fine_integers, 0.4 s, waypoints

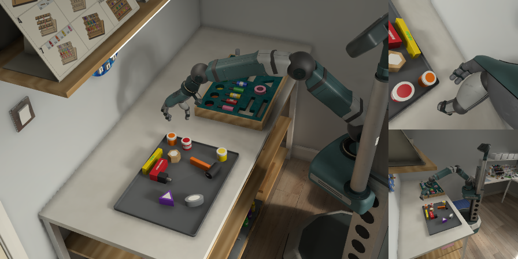R 612 424 108, 3 -10 -99, 72 70 -5, 55, tips 15 12 125, 21 81 125, 4 81 125. Base. Camera -615 1258 1338, 60 -45 -66, -63 -77 -6
61157,42420,10832,11930,28341,-1291,5459,1537,1173,12462,2150,8119,12542,440,8145,12503,0,0,0

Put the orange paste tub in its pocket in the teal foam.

60216,46900,7427,9672,28281,-731,5455,1542,1164,12463,2145,8124,12539,444,8088,12537,-1,1,-1
